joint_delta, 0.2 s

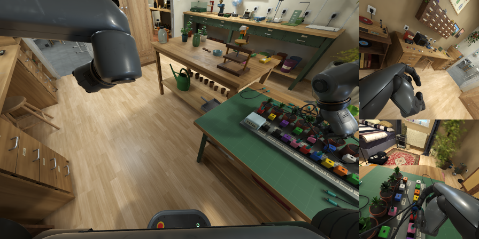R joints 103 111 -111 98 -100 104 -14, 391 -559 157, 24 -25 -94, -91 -38 -13, 0, tips 15 35 106, 25 56 109, 6 45 63, -14 43 56. L joints 138 75 -112 123 -107 104 21, 508 241 344, 90 19 -40, 31 -91 27, 5, tips 17 -31 108, 25 -61 109, 6 -44 75, -13 -40 66. Torso joints 511. Base. Head -1 47. Camera 130 -2 525, 68 -2 -74, -3 -100 0

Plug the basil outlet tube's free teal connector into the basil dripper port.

R488568511555410440486501t504506498i500492495m500500500r500499501 L500500500500500500500499t500500500i501500500m500500500r500500500 B500500500
